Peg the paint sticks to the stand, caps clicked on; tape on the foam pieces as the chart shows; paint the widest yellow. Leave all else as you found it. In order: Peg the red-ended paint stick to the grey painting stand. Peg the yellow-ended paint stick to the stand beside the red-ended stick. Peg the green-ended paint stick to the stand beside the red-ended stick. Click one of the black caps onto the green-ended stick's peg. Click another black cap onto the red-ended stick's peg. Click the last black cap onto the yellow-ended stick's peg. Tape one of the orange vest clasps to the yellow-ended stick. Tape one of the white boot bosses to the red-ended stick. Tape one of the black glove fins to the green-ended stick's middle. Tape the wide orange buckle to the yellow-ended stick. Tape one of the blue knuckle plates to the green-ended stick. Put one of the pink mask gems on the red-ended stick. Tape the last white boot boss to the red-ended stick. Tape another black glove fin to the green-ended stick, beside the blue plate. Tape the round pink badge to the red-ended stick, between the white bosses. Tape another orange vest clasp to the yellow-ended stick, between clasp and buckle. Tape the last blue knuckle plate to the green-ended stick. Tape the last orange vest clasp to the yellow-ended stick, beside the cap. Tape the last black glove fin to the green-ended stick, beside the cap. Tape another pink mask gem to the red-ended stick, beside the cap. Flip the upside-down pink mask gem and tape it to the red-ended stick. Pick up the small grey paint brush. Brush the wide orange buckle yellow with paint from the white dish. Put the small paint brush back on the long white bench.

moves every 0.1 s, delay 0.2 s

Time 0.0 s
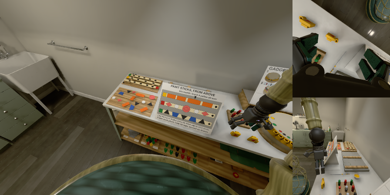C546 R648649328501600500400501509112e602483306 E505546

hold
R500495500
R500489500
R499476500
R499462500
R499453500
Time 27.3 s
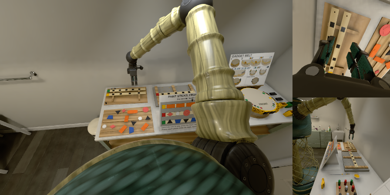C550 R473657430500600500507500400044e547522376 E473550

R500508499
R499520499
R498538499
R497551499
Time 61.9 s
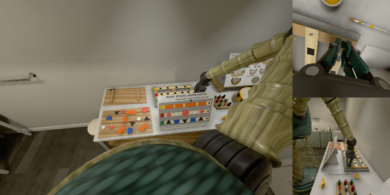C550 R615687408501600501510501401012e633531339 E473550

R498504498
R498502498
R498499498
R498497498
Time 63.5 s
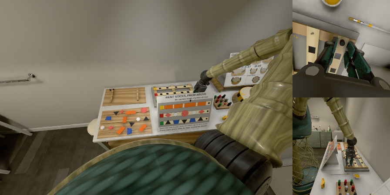C550 R612683405499600500509500400028e628525335 E473550

R447491509500507502500
R439499510499508503500e491519520
R437502510500509503500e490520521
R438501510501509504500e485517522
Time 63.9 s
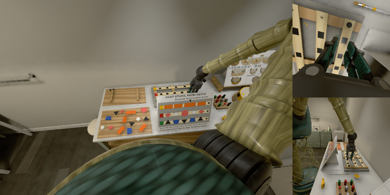C550 R594676408497600500501500400028e619521342 E473550

R438502510501509504500e481515523
R439502511500509504500e479514522
R439503511500509504500e476512522
R441503512501509505500
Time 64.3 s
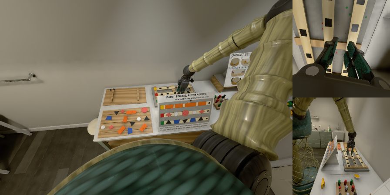C550 R570677414493600501488500401028e608521355 E473550

R442503512501509505500
R443504512501509505500
R442505513501510504500
R439503512502510504500
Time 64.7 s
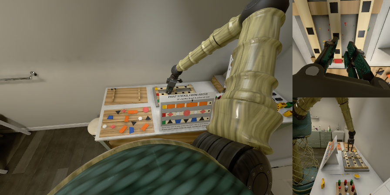C550 R547677420488599503475500403028e596522367 E473550

R436499510502509504500
R435498508502509504500
R436499509502509503500e452503511
R438501510502509503500
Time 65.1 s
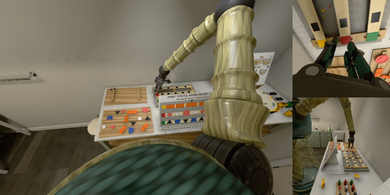C550 R519678424484598506462499408028e572522373 E473550

R439502511502509504500
R439501511502509504500
R436500510502509503500
R436499509503509503500
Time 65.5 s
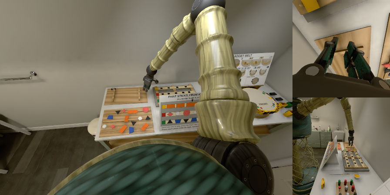C550 R497679428481598510451500413028e556523376 E473550

R436500510503509503500
R439500511503509503500
R439501510502509503500
R439501510503508503500
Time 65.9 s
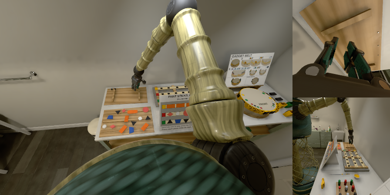C550 R466679433478596516439500421028e526526376 E473550

R437500510503508502500
R438500510503509502500
R437500510503509503500
R441501509503509503500
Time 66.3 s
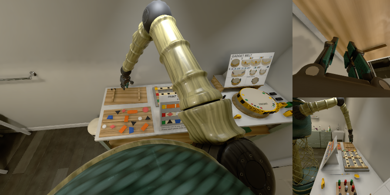C550 R439680438478595522429500429028e502532372 E473550

R445501509503508502500e455520484
R454500508503507501500e463519486
R467500506503505501500
R482499504
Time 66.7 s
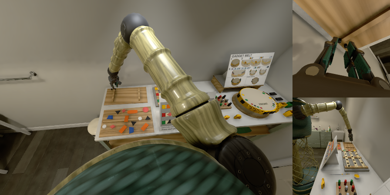C550 R414680441478593528421499439028e484541366 E473550

R494499502501501501500
R500499501
hold
hold
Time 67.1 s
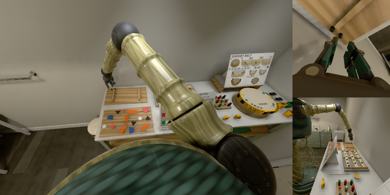C550 R408680443478593530419500442028e480543364 E473550

hold
hold
R502500501
R503501501
